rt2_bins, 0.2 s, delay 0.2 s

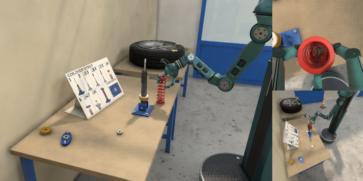R 539 -247 853, 45 -25 -86, -85 -43 -31, 48, tips 0 -33 152, 24 14 152, -31 18 152. Base. Camera 800 1206 1450, -5 -91 -41, -100 5 2

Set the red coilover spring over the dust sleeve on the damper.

0 134 142 164 129 125 130 198 128 128 128 128 128 128 128 128 128 128 128 128
